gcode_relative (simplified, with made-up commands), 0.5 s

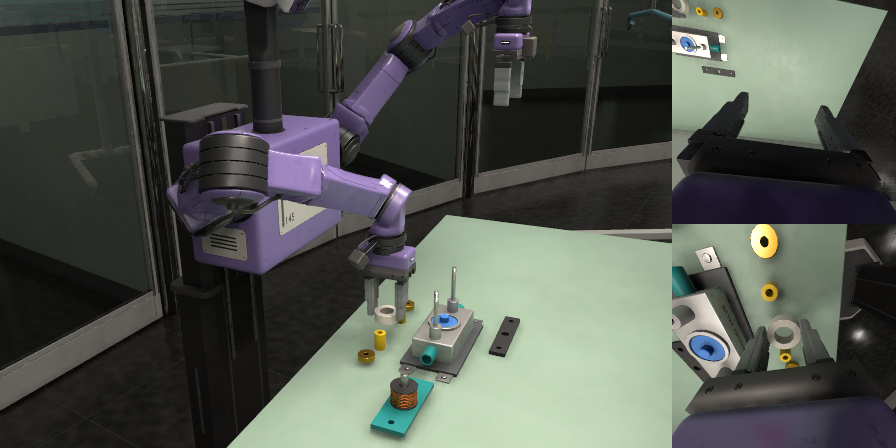R 364 -112 51, 1 0 -100, -100 -4 -1, 45. L 475 242 393, 0 0 -100, 0 100 0, 94. Base. Camera 793 -1079 609, -45 82 -35, 88 47 -3

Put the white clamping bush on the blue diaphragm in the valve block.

T1 G91 G1 X80.7 Y3.3 Z41.9 A0.0 B0.0 C0.0 S40.1
